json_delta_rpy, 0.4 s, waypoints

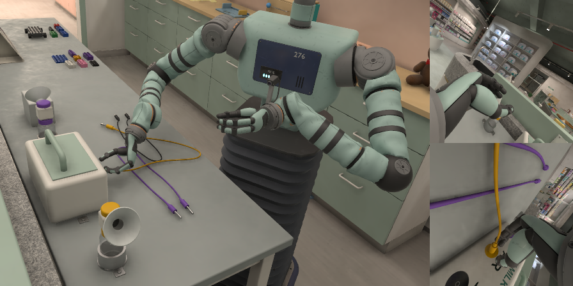R 445 -366 48, 73 -57 -38, 48 82 -31, 17, tips -4 15 101, 14 47 106, 5 43 102. L 447 -34 314, 45 -89 -8, -89 -44 -6, 26, tips 13 -20 104, 18 -58 105, 3 -59 105. Base. Camera 1175 250 708, -80 -32 -51, -43 90 11

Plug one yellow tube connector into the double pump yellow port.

{"right": {"position": {"x": -12.7, "y": 3.5, "z": -1.9}, "rotation": {"roll": 0.1, "pitch": 0.1, "yaw": -0.1}, "grip": 0.23, "thumb": {"thumb_x": 13.0, "thumb_y": 7.2, "thumb_z": 3.0}, "index": {"index_x": 1.6, "index_y": 9.5, "index_z": -1.6}, "middle": {"middle_x": -1.0, "middle_y": 10.0, "middle_z": 2.7}}, "left": {"position": {"x": -0.7, "y": -1.4, "z": 0.2}, "rotation": {"roll": 0.0, "pitch": -0.1, "yaw": 0.0}, "thumb": {"thumb_x": -0.1, "thumb_y": 0.6, "thumb_z": -0.4}, "index": {"index_x": -0.1, "index_y": 0.2, "index_z": 0.1}, "middle": {"middle_x": 0.0, "middle_y": -0.1, "middle_z": -0.2}}, "base": {"forward": 0.1, "left": 0.0, "turn_left": 0.0}}
